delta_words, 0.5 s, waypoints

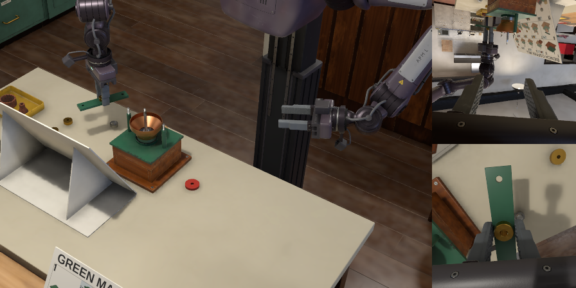R -292 1062 1493, -1 100 0, -50 0 86, 28. L 205 972 1304, -97 12 21, -21 0 -98, 53. Base. Camera 1200, 2 63 77, 100 -3 0

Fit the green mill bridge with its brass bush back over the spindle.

R right 81 up 74 near 76 cw 39 close 9 L right 1 B500500500
